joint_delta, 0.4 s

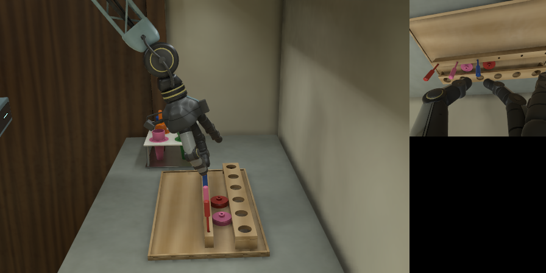R joints 33 32 14 112 -24 18 -69, 714 -255 149, 33 -12 -94, 36 93 0, 24, tips 0 -25 176, 30 125 157, 0 23 178, -30 123 158. Torso joints 567. Camera 508 -1234 570, 20 92 -33, 98 -22 -2

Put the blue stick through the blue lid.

R480503480502490493513499t500501500i500499500m500499500r500502498
